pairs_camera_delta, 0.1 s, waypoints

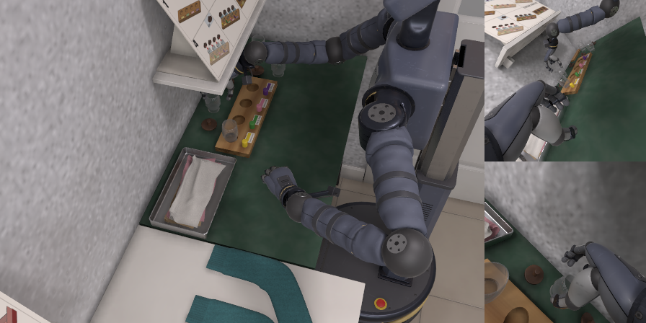R -87 -223 1767, -12 60 79, -99 -12 -7, 63, tips 15 7 124, 24 85 126, 6 86 125, -10 41 66, -21 39 60. L 112 74 1477, -6 32 95, 31 91 -29, 40, tips 15 -19 124, 21 -74 125, 4 -74 126, -13 -75 122, -28 -77 110. Base. Camera 1372, -5 -61 -79

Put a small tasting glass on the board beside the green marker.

R: position x=-18 y=-27 z=+37 rotation rx=+0.0 ry=+0.5 rz=+0.7 grip=+1 thumb thumb_x=+0 thumb_y=+0 thumb_z=+0 index index_x=+0 index_y=+0 index_z=+0 middle middle_x=+0 middle_y=+1 middle_z=+0 ring ring_x=+0 ring_y=+0 ring_z=+0 little little_x=+0 little_y=+0 little_z=+0 | L: position x=+0 y=+0 z=+0 rotation rx=-0.1 ry=+0.0 rz=+0.1 grip=-1 thumb thumb_x=+0 thumb_y=-1 thumb_z=+0 index index_x=+0 index_y=+1 index_z=+0 middle middle_x=+0 middle_y=+0 middle_z=+0 little little_x=+0 little_y=+0 little_z=+0 | base forward=+0 left=+0 turn_left=+0.0
